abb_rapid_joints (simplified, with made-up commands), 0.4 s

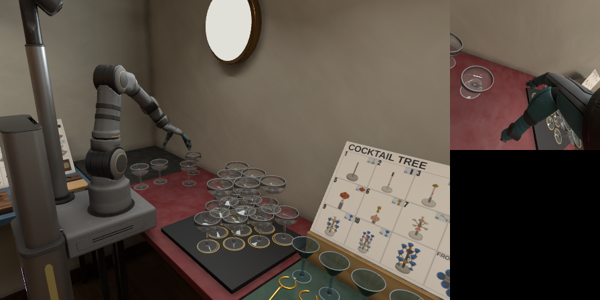R joints -36 8 4 113 -44 60 103, 421 171 1037, 0 0 -100, 77 -63 0, 81, tips 12 -16 100, 17 92 103, 3 95 102. Torso joints 581. Base. Camera -242 -945 1447, 61 73 -31, 77 -64 2
MoveAbsJ [-36.2,8.1,4.0,112.9,-44.0,59.9,102.6], v10, fine, tool0;
g_MoveTo 80.6;
Set_thumb [12.4,-16.3,100.3];
Set_index [17.3,92.2,102.9];
Set_middle [3.2,95.5,102.1];
Set_torso [580.9];
Set_base [0.0,0.0,0.0];

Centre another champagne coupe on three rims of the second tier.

MoveAbsJ [-47.2,22.8,4.0,99.6,-45.4,59.3,104.4], v300, fine, tool0;
Set_thumb [12.4,-16.3,100.2];
Set_index [17.4,95.0,100.8];
Set_middle [3.2,95.2,102.1];
Set_base [0.2,0.3,0.0];
